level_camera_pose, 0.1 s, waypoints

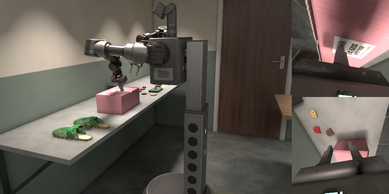R -117 282 1968, -31 95 4, 88 31 -36, 50. L -193 371 1724, 14 93 35, -92 0 38, 0. Base. Camera 522, -1 24 97, 100 3 0
R471571742469595504588531464050 L452593681514593535408500538000 B500500500

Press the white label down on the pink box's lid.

L452593681515593534408500539000
